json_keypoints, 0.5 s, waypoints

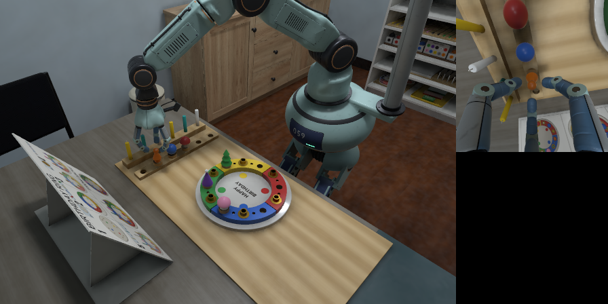R 528 -244 100, 0 0 -100, 68 73 0, 40, tips 0 -28 146, 24 14 147, -24 14 147. Base. Camera 934 518 744, -54 -56 -63, -72 69 0
{"arm": {"points": [528.3, -244.0, 219.8, 507.9, -265.9, 99.8, 548.5, -222.2, 99.8], "thumb": [0.0, -27.8, 146.4], "index": [23.8, 14.0, 146.9], "middle": [-24.3, 14.0, 146.6]}, "base": [0.0, 0.0, 0.000]}

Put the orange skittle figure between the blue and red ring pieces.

{"arm": {"points": [529.2, -244.6, 165.5, 512.2, -262.8, 45.6, 545.9, -226.5, 45.5], "thumb": [0.0, -23.8, 146.4], "index": [18.7, 11.0, 146.9], "middle": [-20.3, 12.0, 146.6]}}
